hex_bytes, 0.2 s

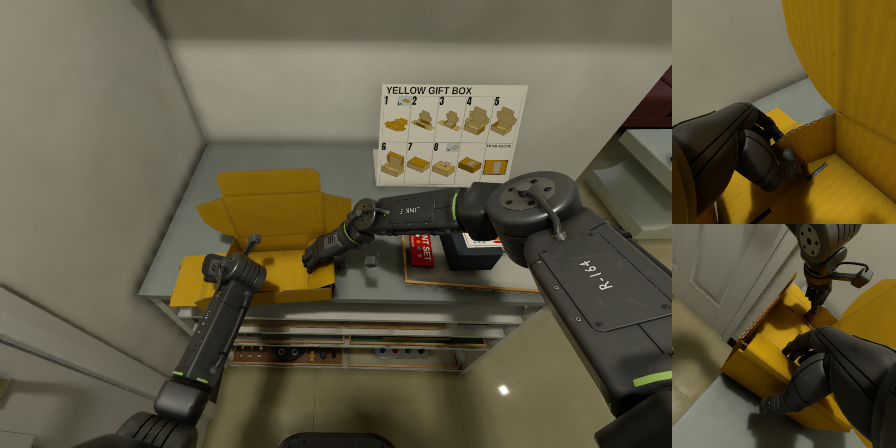R -23 641 380, -1 100 0, -100 -1 -3, 62, tips 13 6 106, 18 81 106, 4 82 105, -11 84 102, -23 78 91. L -275 663 405, -1 88 47, 98 9 -16, 0, tips 18 -30 90, 17 -42 90, 6 -38 53, -9 -36 47, -18 -35 42. Base. Camera 1455, 0 78 63, 100 0 0

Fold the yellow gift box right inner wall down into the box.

7FE7FC8118008008004978008008008008008008008008008017EE7FF800800800800800800800800800FEC800800800800800800800800800800800800800800800800800800
